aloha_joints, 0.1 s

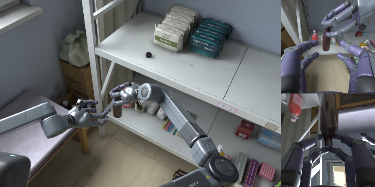R joints 26 70 -31 91 -78 41 51, 736 -328 396, 65 46 -61, -58 82 0, 28, tips 22 -22 176, 22 25 175, -22 7 170, -22 -7 170. L joints 72 27 -87 95 -136 25 -51, 652 -232 388, 52 -74 -42, -79 -61 8, 65, tips 22 45 176, 22 -39 176, -22 -39 176, -22 39 176. Torso joints 376. Camera -98 -192 1299, 65 -21 -73, -25 -97 5
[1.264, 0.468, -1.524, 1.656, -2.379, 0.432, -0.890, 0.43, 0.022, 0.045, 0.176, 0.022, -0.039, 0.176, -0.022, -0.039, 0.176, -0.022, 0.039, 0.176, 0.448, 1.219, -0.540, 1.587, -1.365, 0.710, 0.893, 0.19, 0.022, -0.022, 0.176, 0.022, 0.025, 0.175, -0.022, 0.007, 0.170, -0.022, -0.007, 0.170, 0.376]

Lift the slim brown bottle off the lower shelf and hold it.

[1.212, 0.420, -1.536, 1.559, -2.478, 0.226, -0.940, 0.50, 0.022, 0.048, 0.176, 0.022, -0.047, 0.176, -0.022, -0.047, 0.176, -0.022, 0.047, 0.176, 0.406, 1.266, -0.474, 1.610, -1.214, 0.796, 0.729, 0.09, 0.022, 0.002, 0.166, 0.022, -0.009, 0.160, -0.022, -0.007, 0.163, -0.022, 0.008, 0.162, 0.376]
